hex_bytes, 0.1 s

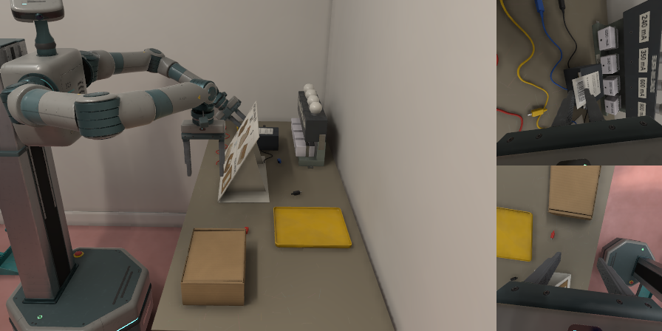R -135 605 1227, 0 100 0, -100 0 2, 90. L 9 732 1945, 73 68 -4, 68 -73 -4, 26. Base. Camera 817, 0 43 90, 100 0 0

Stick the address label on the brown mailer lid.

8008008008008008004B28028117E1800800800CB9800800800
